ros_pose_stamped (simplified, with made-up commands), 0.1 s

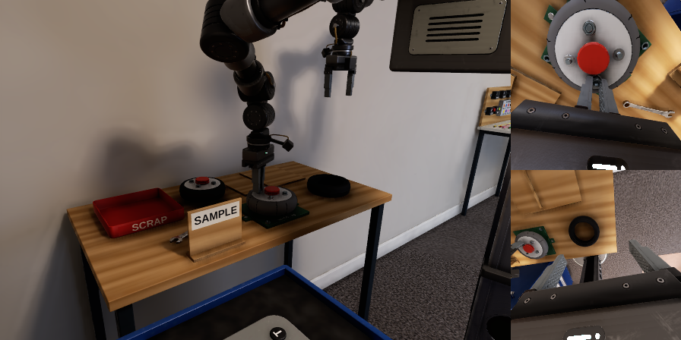R 440 -300 1170, 0 0 -100, -19 -98 0, 110. L 498 63 916, 0 0 -100, -19 98 0, 13. Base. Camera -58 769 1255, 60 -74 -30, -78 -63 1
right_pose: {position: {x: 0.4402, y: -0.3001, z: 1.1701}, orientation: {x: -0.996, y: 0.094, z: 0.000, w: 0.001}}
right_gripper: {position: 0.1100}
left_pose: {position: {x: 0.4979, y: 0.0634, z: 0.9160}, orientation: {x: 0.093, y: -0.996, z: 0.001, w: 0.000}}
left_gripper: {position: 0.0126}
base: {forward: 0.0000, left: 0.0000, turn_left: 0.000}

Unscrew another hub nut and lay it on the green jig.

right_pose: {position: {x: 0.4404, y: -0.2999, z: 1.1701}, orientation: {x: -0.996, y: 0.094, z: 0.001, w: 0.001}}
left_pose: {position: {x: 0.4968, y: 0.0649, z: 0.9158}, orientation: {x: 0.356, y: -0.935, z: 0.001, w: 0.000}}
left_gripper: {position: 0.0095}
base: {forward: 0.0001, left: 0.0000, turn_left: 0.000}
